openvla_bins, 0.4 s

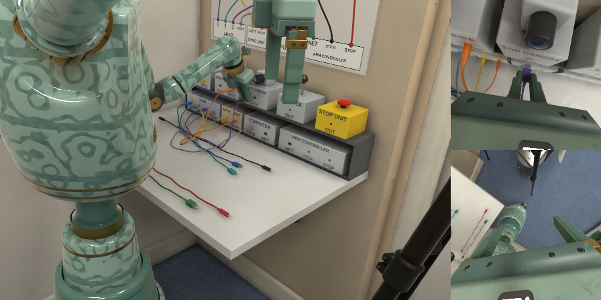R 79 -99 589, -4 90 43, 10 43 -90, 110. L 74 -184 1419, 33 65 69, 68 34 -65, 16. Base. Camera 611, 4 -90 -43

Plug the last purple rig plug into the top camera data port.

128 128 128 128 128 128 255 134 124 133 128 128 128 0 128 128 128
